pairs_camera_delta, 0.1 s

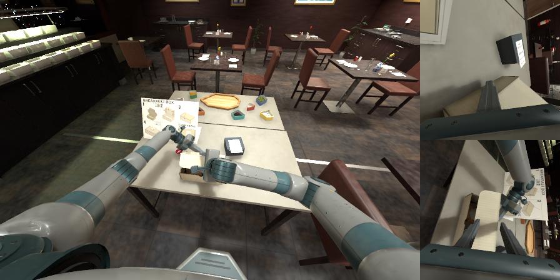R -43 106 708, -34 2 94, 10 -99 6, 59. L -46 88 922, 74 51 43, 66 -43 -62, 0. Base. Camera 1578, 0 -69 -72

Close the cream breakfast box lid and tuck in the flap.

R: position x=+1 y=+10 z=+18 rotation rx=+0.1 ry=+0.2 rz=+0.0 | L: position x=+0 y=+0 z=+0 grip=+2 | base forward=+0 left=+0 turn_left=+0.0
